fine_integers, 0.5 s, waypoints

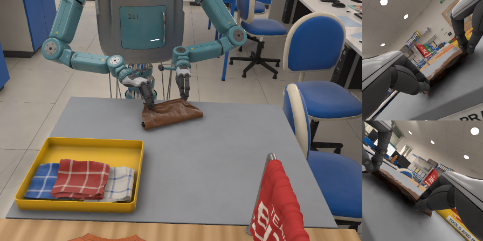R 534 -33 34, 58 32 -75, 71 26 66, 0, tips 15 43 126, 17 54 126, 5 49 127. L 503 98 37, 65 -10 -75, -75 1 -66, 0, tips 12 -40 125, 18 -50 125, 4 -46 125. Base. Camera 1578 -201 685, -80 22 -56, 23 97 5
53392,-3290,3359,14815,22199,8913,0,1452,4264,12560,1700,5399,12612,454,4901,12662,50251,9750,3663,-17924,18738,-7760,0,1219,-4045,12465,1752,-4992,12520,441,-4557,12485,0,0,0

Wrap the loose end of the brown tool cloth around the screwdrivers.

52508,-3688,3613,14835,22163,8859,6464,1464,432,12345,2098,8854,12489,375,8375,12587,49246,9801,3895,-17929,18715,-7715,7786,1513,44,12356,2152,-9297,12510,428,-9151,12533,10,8,0
